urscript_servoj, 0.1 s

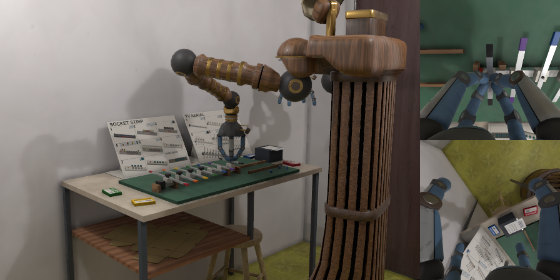R joints 102 116 -95 106 114 -79 -89, 450 -677 318, 0 0 -100, 0 100 0, 195, tips 0 -110 179, 109 0 179, 0 109 179, -109 0 179. L joints 25 103 -111 124 89 -65 36, 497 12 99, 0 0 -100, -50 87 0, 8, tips 0 14 178, 15 -2 178, 3 -14 178, -14 3 178. Torso joints 344. Base. Camera -612 1918 573, 53 -83 -17, -84 -54 0
servoj([1.7791, 2.0285, -1.6514, 1.8548, 1.9949, -1.3747, -1.5553]) # right
rq_move(0) # right
set_thumb([0.000, -0.110, 0.179]) # right
set_index([0.109, 0.000, 0.179]) # right
set_middle([0.000, 0.109, 0.179]) # right
set_ring([-0.109, 0.000, 0.179]) # right
servoj([0.4377, 1.7996, -1.9459, 2.1604, 1.5580, -1.1292, 0.6346]) # left
rq_move(245) # left
set_thumb([0.000, 0.014, 0.178]) # left
set_index([0.015, -0.002, 0.178]) # left
set_middle([0.003, -0.014, 0.178]) # left
set_ring([-0.014, 0.003, 0.178]) # left
set_torso([0.344])
set_base([0.000, 0.000, 0.0000])

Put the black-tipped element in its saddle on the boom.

servoj([0.4309, 1.7997, -1.9621, 2.1565, 1.5501, -1.1156, 0.6378]) # left
rq_move(255) # left
set_thumb([0.000, 0.009, 0.175]) # left
set_index([0.007, 0.000, 0.174]) # left
set_middle([0.000, -0.006, 0.173]) # left
set_ring([-0.006, 0.000, 0.173]) # left
set_base([0.000, 0.000, -0.0001])
